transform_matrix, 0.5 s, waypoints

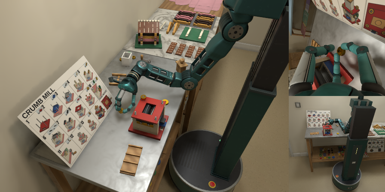R 478 347 927, 5 75 -66, -4 -66 -75, 23, tips 0 -16 149, 19 11 152, -19 11 152. Base. Camera 89 965 1700, 28 -67 -69, -92 -39 0
matrix: 0.998 -0.042 0.049 0.478 -0.065 -0.656 0.752 0.347 0.000 -0.753 -0.658 0.927; gripper: 0.023; thumb: 0.000 -0.016 0.149; index: 0.019 0.011 0.152; middle: -0.019 0.011 0.152
base: 0.000 0.000 0.000

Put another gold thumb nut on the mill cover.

matrix: 0.971 -0.227 0.075 0.481 -0.239 -0.920 0.309 0.267 -0.001 -0.318 -0.948 0.932; gripper: 0.008; index: 0.008 0.005 0.147; middle: -0.008 0.005 0.147
